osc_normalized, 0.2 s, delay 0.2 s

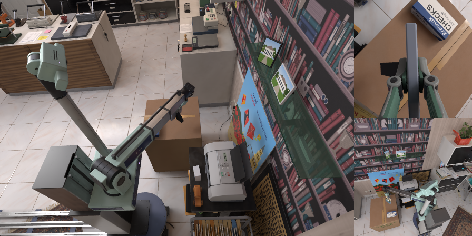R 369 628 919, -49 -13 -86, -67 68 28, 11. Base. Camera 490 -423 2116, -7 63 -77, 100 0 -10

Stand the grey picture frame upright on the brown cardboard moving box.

[-0.032, 0.024, -0.157, -0.005, -0.001, 0.123, 1.00, 0.000, 0.000, 0.000]
